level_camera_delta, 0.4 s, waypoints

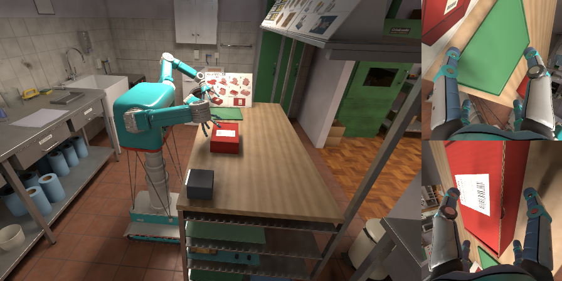R 33 593 1135, 66 74 -7, -44 47 76, 126, tips 0 -73 123, 73 0 123, 0 72 123, -73 0 123. L 15 600 1637, 48 74 -47, 87 -48 12, 126, tips 0 73 123, 73 0 123, 0 -73 123, -73 0 123. Base. Camera 688, 1 52 85, 100 -3 0

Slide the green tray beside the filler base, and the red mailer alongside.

R517512499500499500500t500500500i500500500m500500500r499500499 L506540484500500500500t500499500i500500499m500500499r500500500 B500500500
